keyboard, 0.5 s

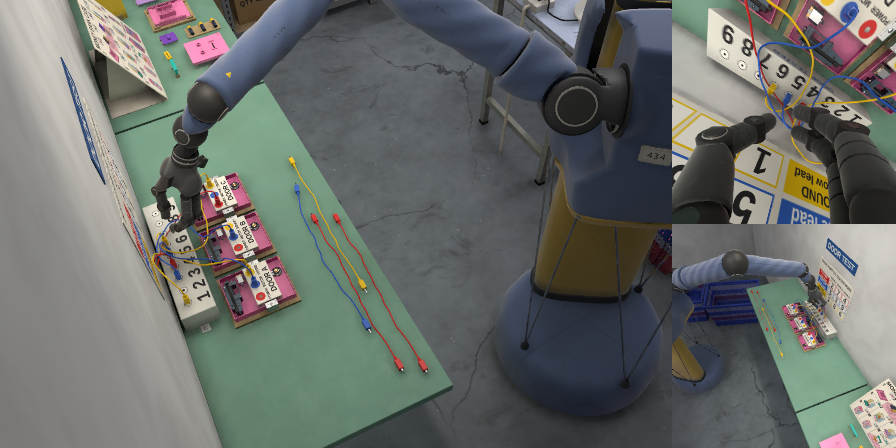R -498 1186 1001, -38 91 -17, 76 20 -61, 20, tips 0 -22 177, 15 20 179, -15 21 178. Base. Camera 1375, -6 78 63, 100 8 0

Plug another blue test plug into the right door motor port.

> d40 r9 w33 i10 q6 l5 x1 B 0 0 0.1
